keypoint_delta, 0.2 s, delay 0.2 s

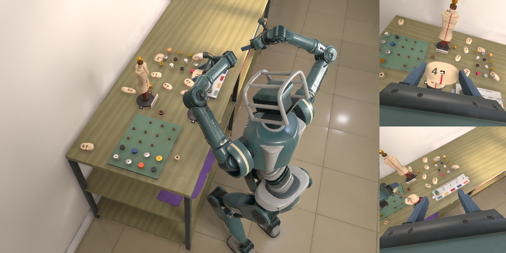R 295 1186 1480, -56 68 46, 64 0 77, 71. L 38 1271 1359, -69 68 24, 33 0 94, 78. Base. Camera 1585, 0 78 62, 100 0 0

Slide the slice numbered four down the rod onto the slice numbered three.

L500533500497500491504500509 B500500500
